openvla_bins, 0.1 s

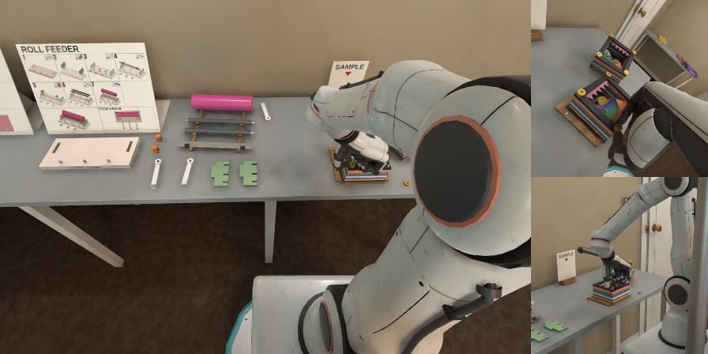R 261 -30 774, 0 59 81, 98 -18 13, 6, tips 24 47 155, 25 87 156, 9 62 105, -14 57 94, -31 56 85. Base. Head 0 54. Camera 1473, 0 -58 -81

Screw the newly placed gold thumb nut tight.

129 128 128 128 109 102 0 128 128 128 128 128 128 128 128 128 128 128 128 128 128 129 128 128 128 128 128
